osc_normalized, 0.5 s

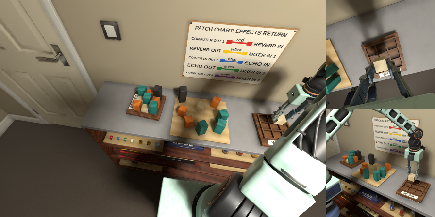R 475 -338 957, -1 1 -100, -1 -100 -1, 39. Base. Camera -8 147 1569, 58 10 -81, 16 -99 0

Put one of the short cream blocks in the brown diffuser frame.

[-0.001, -0.409, -0.164, -0.004, -0.008, 0.102, 0.99, 0.000, 0.000, 0.000]
